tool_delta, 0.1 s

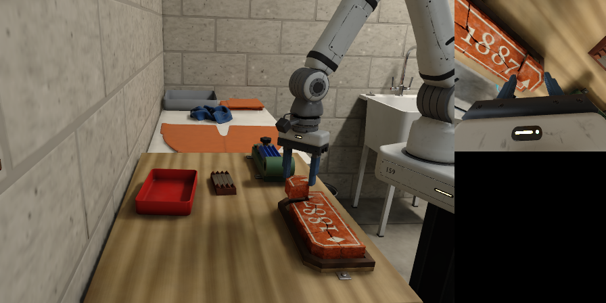R 186 337 814, 0 100 0, -78 0 63, 58. Base. Camera 436, 1 32 95, 100 -3 0

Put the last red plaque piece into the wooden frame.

R500501508500500500489
